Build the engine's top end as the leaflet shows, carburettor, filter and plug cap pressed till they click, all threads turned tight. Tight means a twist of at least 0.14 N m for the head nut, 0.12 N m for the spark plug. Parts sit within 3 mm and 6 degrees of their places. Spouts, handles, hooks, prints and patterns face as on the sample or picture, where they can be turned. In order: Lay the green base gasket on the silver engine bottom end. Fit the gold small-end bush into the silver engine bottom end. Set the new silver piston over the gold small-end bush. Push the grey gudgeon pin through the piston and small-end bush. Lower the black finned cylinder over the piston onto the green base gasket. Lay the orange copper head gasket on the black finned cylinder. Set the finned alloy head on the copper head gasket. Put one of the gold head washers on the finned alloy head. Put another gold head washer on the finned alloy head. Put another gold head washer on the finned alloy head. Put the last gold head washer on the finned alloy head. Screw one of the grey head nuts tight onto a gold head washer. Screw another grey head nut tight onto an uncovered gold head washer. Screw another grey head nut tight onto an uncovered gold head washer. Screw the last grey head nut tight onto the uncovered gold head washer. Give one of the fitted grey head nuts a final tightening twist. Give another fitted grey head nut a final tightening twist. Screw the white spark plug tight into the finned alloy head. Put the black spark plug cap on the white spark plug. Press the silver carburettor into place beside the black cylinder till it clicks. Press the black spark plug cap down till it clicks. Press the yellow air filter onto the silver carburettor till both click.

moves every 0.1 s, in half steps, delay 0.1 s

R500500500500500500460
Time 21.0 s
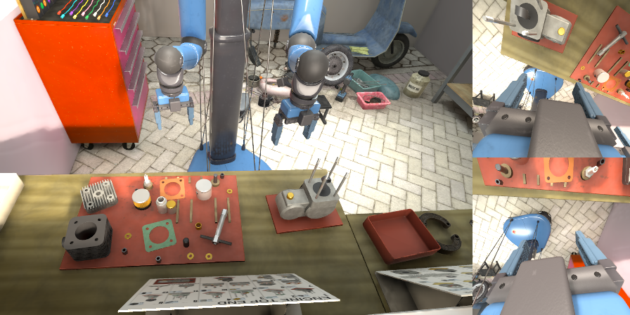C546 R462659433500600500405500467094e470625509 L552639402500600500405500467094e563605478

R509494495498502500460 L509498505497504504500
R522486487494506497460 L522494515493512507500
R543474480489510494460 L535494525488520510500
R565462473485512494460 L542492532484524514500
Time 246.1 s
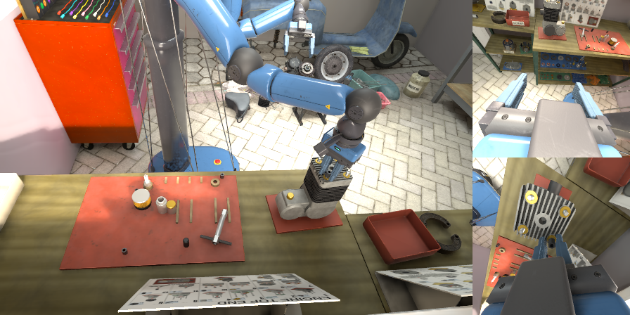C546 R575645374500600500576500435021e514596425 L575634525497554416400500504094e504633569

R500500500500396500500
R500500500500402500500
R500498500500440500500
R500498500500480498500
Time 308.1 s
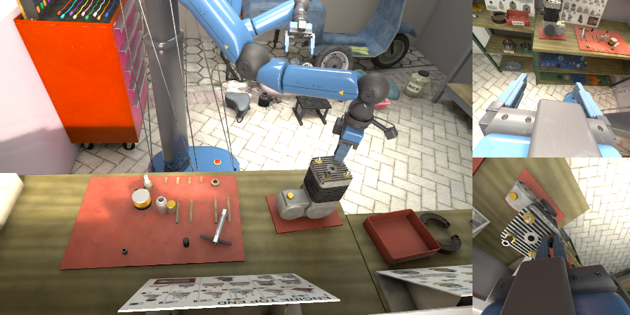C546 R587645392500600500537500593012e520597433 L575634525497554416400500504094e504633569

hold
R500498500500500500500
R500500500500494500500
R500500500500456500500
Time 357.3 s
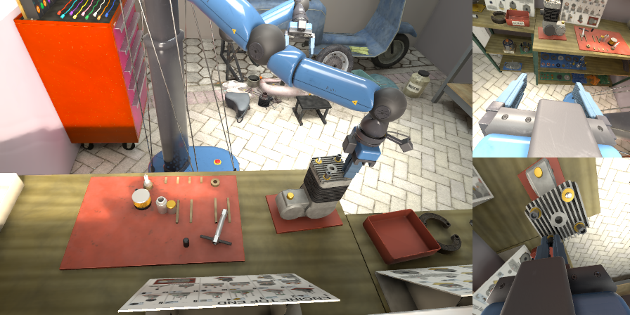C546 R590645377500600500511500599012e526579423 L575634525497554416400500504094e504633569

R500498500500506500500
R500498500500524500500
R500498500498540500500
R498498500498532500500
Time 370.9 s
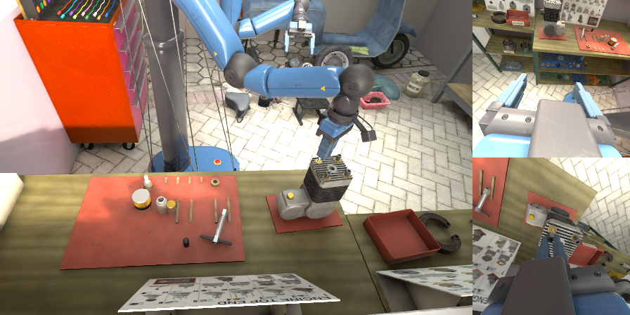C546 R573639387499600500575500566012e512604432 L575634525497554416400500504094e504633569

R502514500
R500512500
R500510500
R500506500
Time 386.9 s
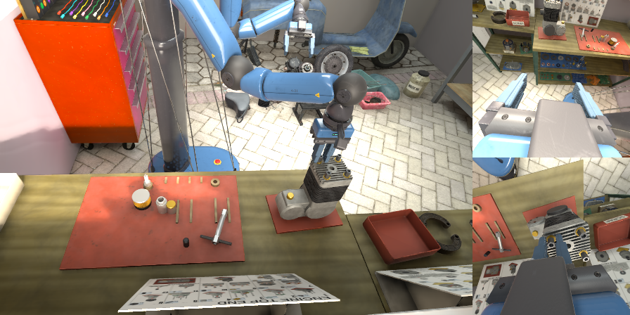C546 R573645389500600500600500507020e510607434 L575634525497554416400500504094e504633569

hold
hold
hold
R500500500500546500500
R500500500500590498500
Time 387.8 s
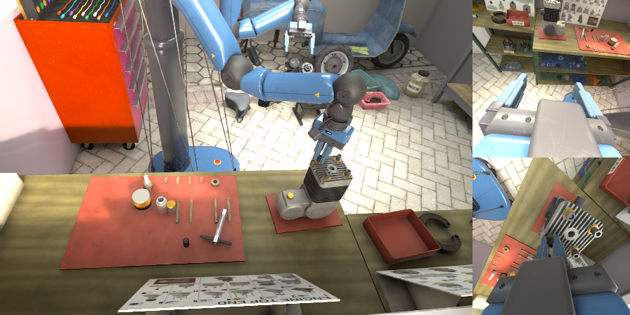C546 R572645389500600500572500430012e510607434 L575634525497554416400500504094e504633569

R500498500500604498500
R500498500500604500500
R500498500500604500500
R500498500500606498500
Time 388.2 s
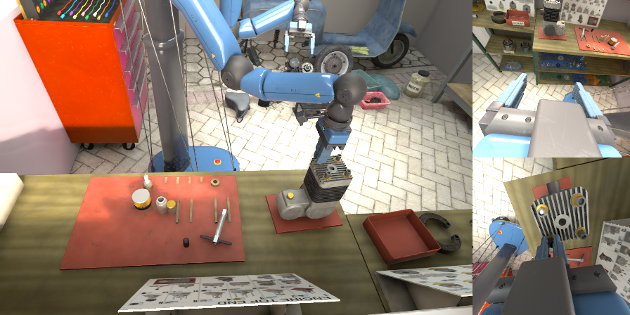C546 R572645389500600500500500400012e510607434 L575634525497554416400500504094e504633569

R500498500500606498500
R500498500500604500500
R500498500500604500500
R500498500500604498500
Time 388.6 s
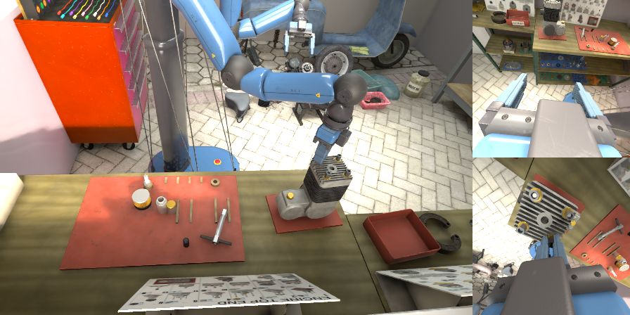C546 R572645389500600500428499431012e510607434 L575634525497554416400500504094e504633569

R500498500500604500500
R500498500500604500500
R500498500500604500500
R500498500500606500500
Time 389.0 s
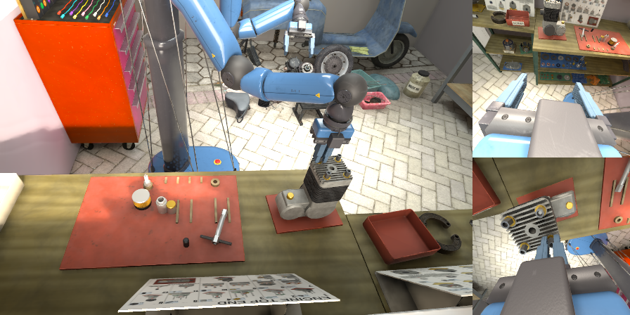C546 R572645389499600500400499504012e510607434 L575634525497554416400500504094e504633569

R500498500500606500500
R500498500500604500500
R500498500500604500500
R500498500500604500500
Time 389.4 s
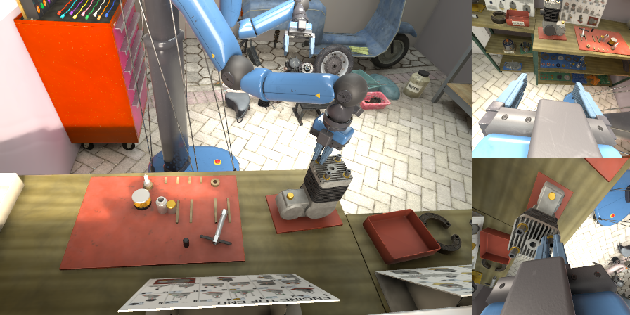C546 R572645389499600500434499575012e510606434 L575634525497554416400500504094e504633569

R500498500500604500500
R500498500500604500500
R500498500500604500500
R500498500500598500510
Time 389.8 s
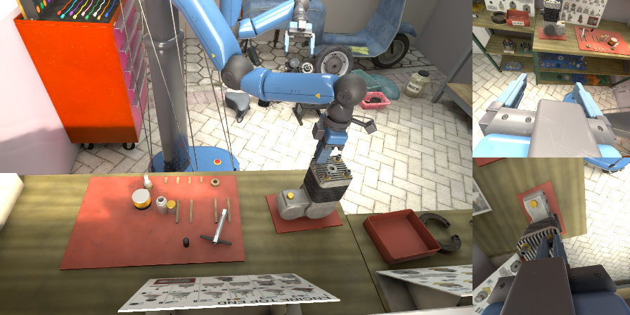C546 R572645389500600500508500600012e510606434 L575634525497554416400500504094e504633569

R500498500500560500509
R500498500500520500500
hold
R500498500500492500500
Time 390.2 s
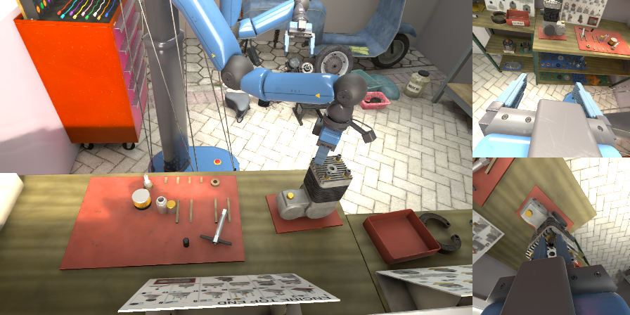C546 R573645389500600500544500590021e510606434 L575634525497554416400500504094e504633569

R500500502500456500500
R498500502500416500500
R498500500500398500500
R500500500500396500500
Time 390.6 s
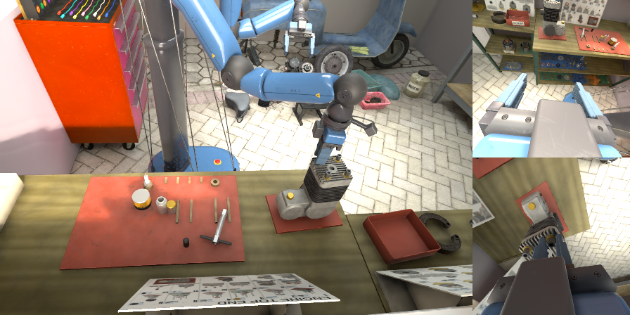C546 R572645389500600500502500600021e510607434 L575634525497554416400500504094e504633569

R500500500500396500500
R500498500500396500500
R500498500500396500500
R500500500500396500500
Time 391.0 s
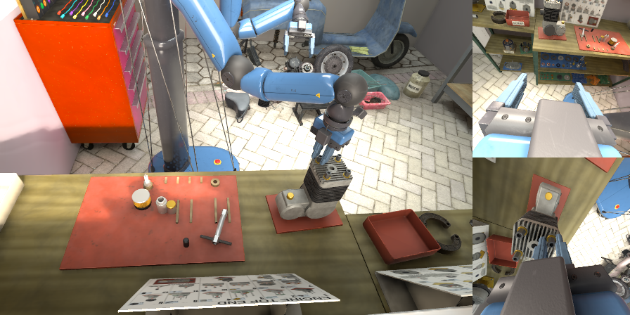C546 R573645389500600500429500571021e510606434 L575634525497554416400500504094e504633569

R500500500500396500500
R498500500500394500500
R498498500500394500500
R500498500500396500500
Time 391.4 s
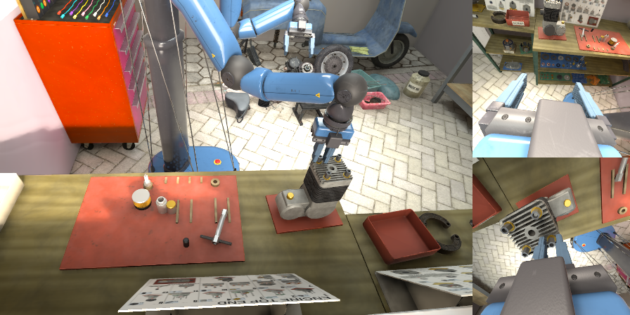C546 R572645389500600500400500497021e510607434 L575634525497554416400500504094e504633569

R500500500500396500500
R500500502500396500500
R500500502500396500500
R500500500500396500500
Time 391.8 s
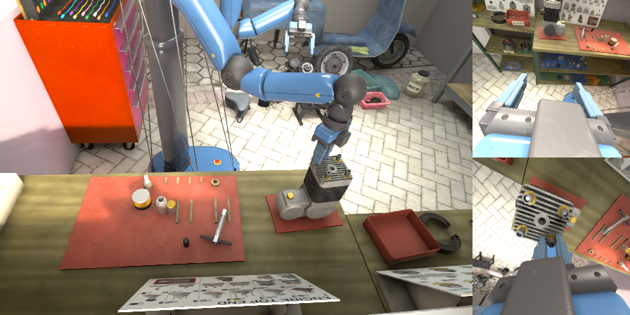C546 R572645389500600500433500426021e510607434 L575634525497554416400500504094e504633569

R500500500500396500500
R500498500498396500500
R500498500498396500500
R500500500500394500500
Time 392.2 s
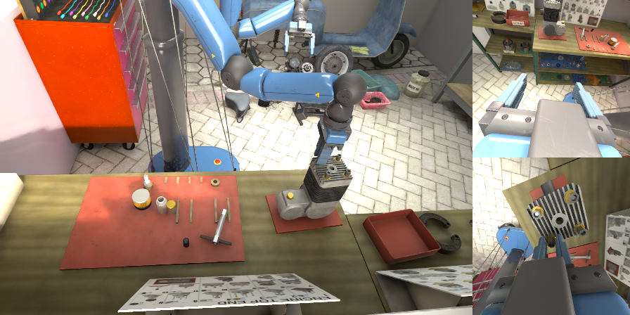C546 R573645389500600499506499400021e510607434 L575634525497554416400500504094e504633569

R500500500500394500500
R498500500500396500500
R498500500500396500500
R500498500500396500500
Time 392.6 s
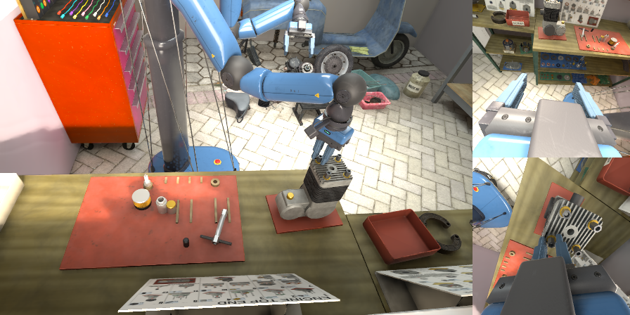C546 R572645389501600500577500436021e510607434 L575634525497554416400500504094e504633569

R500498500498396500500
R500500502498404500500
R500500502500440500500
hold
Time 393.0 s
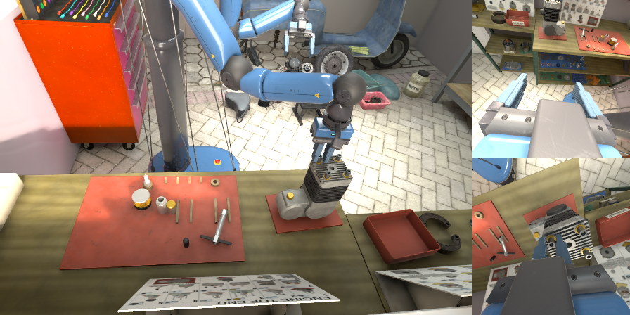C546 R573645389501600500600499503021e510607434 L575634525497554416400500504094e504633569

hold
R500500500500500500479
hold
hold
hold
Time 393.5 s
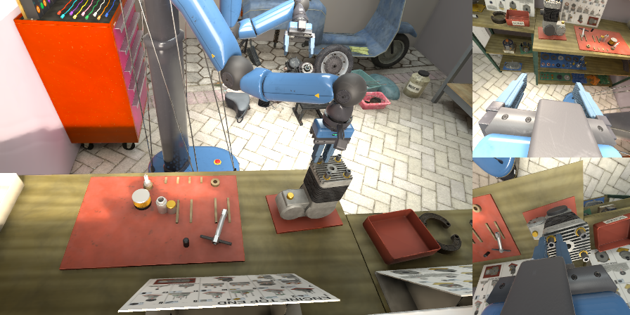C546 R573645389500600500600499508017e510607434 L575634525497554416400500504094e504633569

R500498500
hold
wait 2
R500498500500546500500
R500498500500590500500
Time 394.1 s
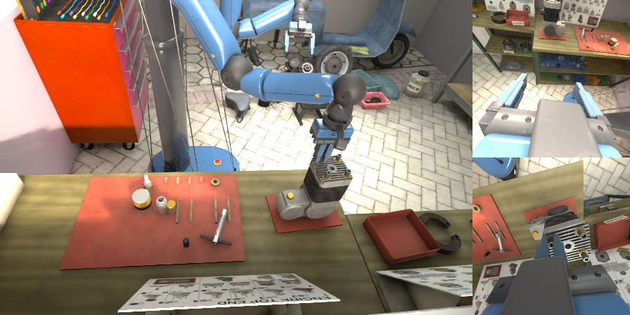C546 R572645389500600500600500502012e510607434 L575634525497554416400500504094e504633569

R500498500500602500500
R500498500500604500500
R500498500500604500500
R500498500500604500500
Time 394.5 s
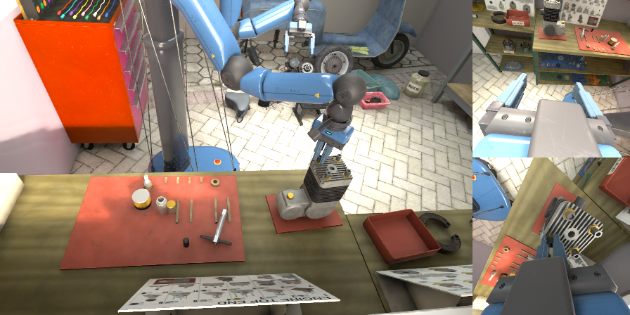C546 R572645389500600500572500431012e510607434 L575634525497554416400500504094e504633569

R500498500500606500500
R500498500500606500500
R500498500500604500500
R500498500500604500500
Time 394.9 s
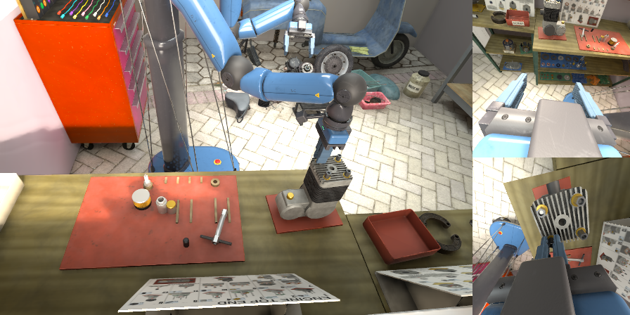C546 R573645389500600500499500400012e510607434 L575634525497554416400500504094e504633569

R500498500500604500500
R500498500500604500500
R500498500500604500500
R500498500500604500500
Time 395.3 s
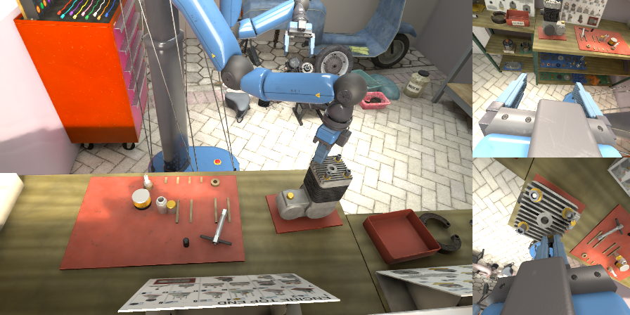C546 R572645389500600500428499431012e510607434 L575634525497554416400500504094e504633569

R500498500500606500500
R500498500500604498500
R500498500500604498500
R500498500500604500500
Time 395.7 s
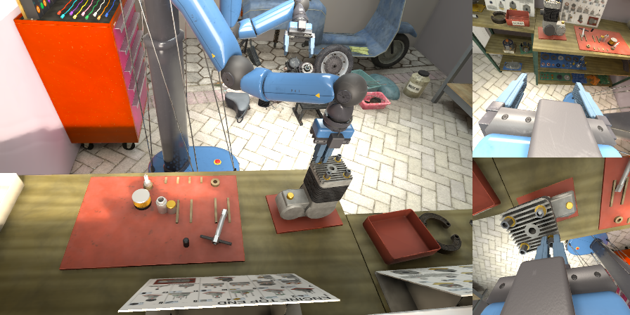C546 R572645389500600500400500504012e510607434 L575634525497554416400500504094e504633569

R500498500500604500500
R500498500500604500500
R500496500500606500500
R500496500500604500500
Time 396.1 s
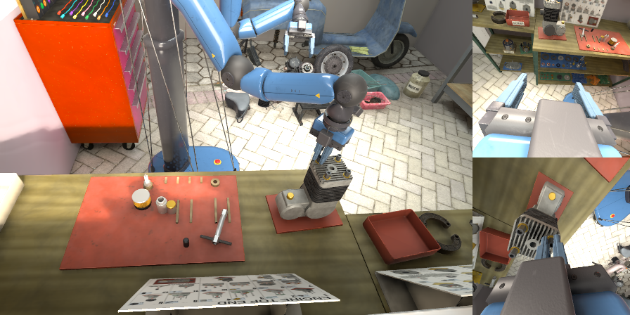C546 R572645389500600500434500575012e510607434 L575634525497554416400500504094e504633569

R500496500500604500500
R500496500500606500500
R500496500500604500500
R500496500500596500510
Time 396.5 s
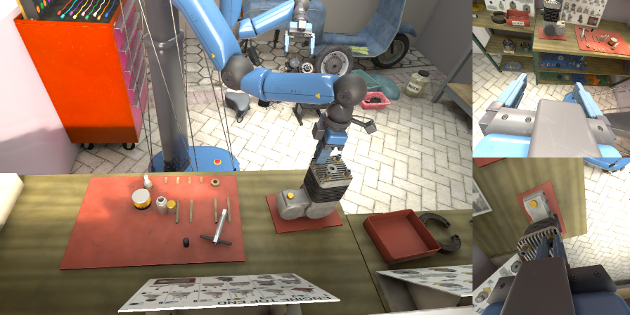C546 R572645389500600500509500600012e510607434 L575634525497554416400500504094e504633569

R500496500500560500509
hold
hold
R500496500500500500500
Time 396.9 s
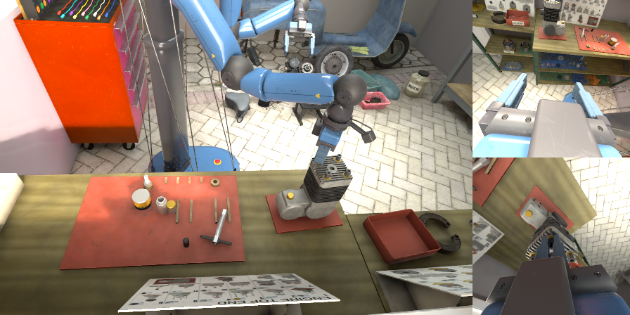C546 R572645389500600500544500590014e510607434 L575634525497554416400500504094e504633569

hold
R500502502500492500500
R500502500500456500500
R500500500500416500500
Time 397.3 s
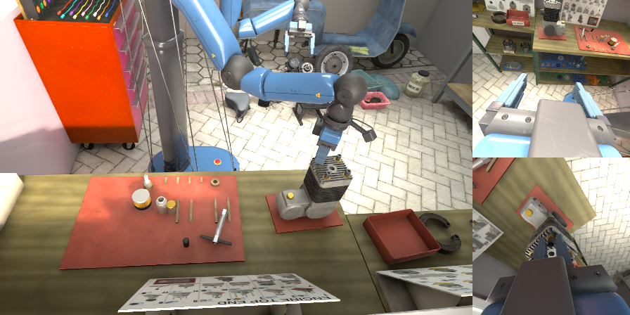C546 R573645389500600500537500593021e510606434 L575634525497554416400500504094e504633569

R498498500500398500500
R498498502500396500500
R500500502500396500500
R500500500500396500500
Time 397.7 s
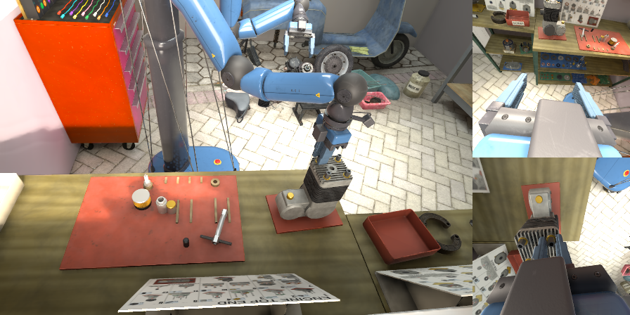C546 R572645389500600500462500593021e510607434 L575634525497554416400500504094e504633569

R500500500500396500500
R500500500500396500500
R500500500500396500500
R498500500500396500500
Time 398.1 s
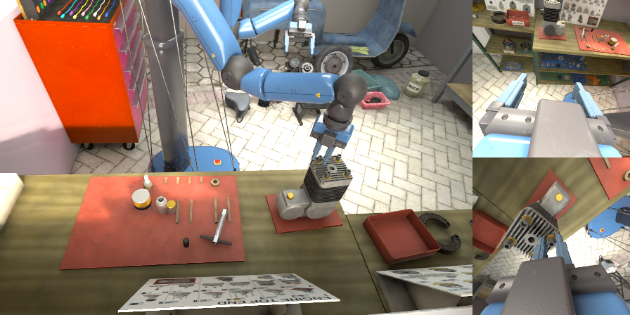C546 R573645389500600500407500537021e510607434 L575634525497554416400500504094e504633569

R498498500500394500500
R500498500500394500500
R500500500500396500500
R500500500500396500500
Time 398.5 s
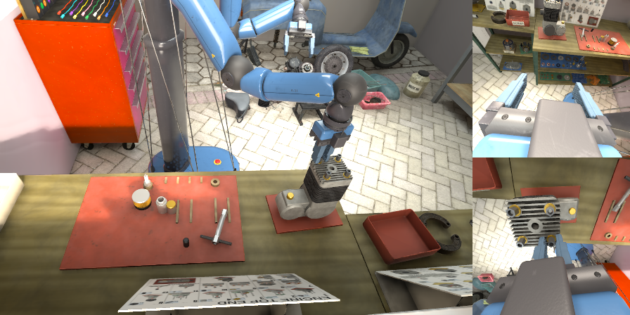C546 R572645389500600500409500458021e510607434 L575634525497554416400500504094e504633569

R500500500500396500500
R500498500498396500500
R500498500498396500500
R500500502500396500500
